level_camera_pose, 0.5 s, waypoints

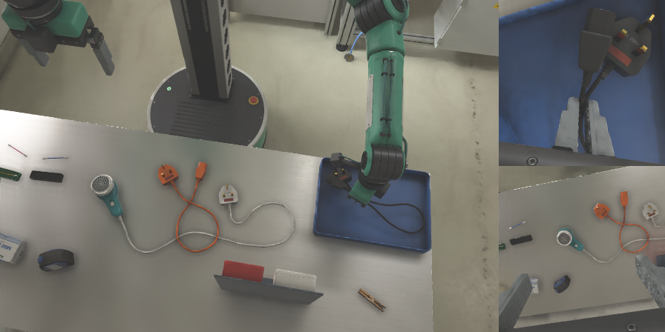R -304 548 443, 0 100 0, 99 0 -17, 110. L 280 972 351, 0 100 0, 58 0 82, 8. Camera 1876, 0 91 41, 100 1 0
R424637361500600500599500483110 L570743338500600500558500582008

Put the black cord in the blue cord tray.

L569752334501600500556499583040
